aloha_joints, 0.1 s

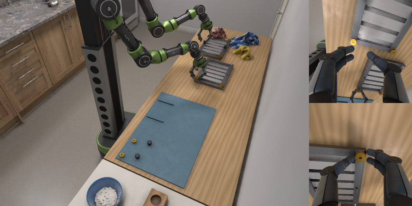R joints -39 21 73 -27 -66 -135, 548 104 907, -2 -1 -100, -100 2 2, 26, tips 0 -22 145, 12 22 146, -12 22 146. L joints 34 15 97 23 -79 147, 541 476 997, 0 -1 -100, 100 -4 0, 30, tips 0 24 145, 12 -23 146, -12 -23 147. Torso joints 737. Base. Camera 609 -1236 1904, -19 69 -69, 96 27 0
[0.588, 0.264, 1.696, 0.400, -1.378, 2.557, 0.24, 0.000, 0.024, 0.145, 0.012, -0.023, 0.146, -0.012, -0.023, 0.147, -0.687, 0.372, 1.276, -0.473, -1.147, -2.352, 0.21, 0.000, -0.022, 0.145, 0.012, 0.022, 0.146, -0.012, 0.022, 0.146, 0.737, 0.000, 0.000, 0.000]

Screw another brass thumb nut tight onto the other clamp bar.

[0.589, 0.265, 1.695, 0.401, -1.378, 2.556, 0.24, 0.000, 0.023, 0.145, 0.012, -0.022, 0.146, -0.012, -0.023, 0.147, -0.637, 0.323, 1.348, -0.186, -0.988, -2.855, 0.15, 0.000, -0.019, 0.145, 0.012, 0.018, 0.146, -0.012, 0.017, 0.147, 0.737, 0.000, 0.000, 0.000]
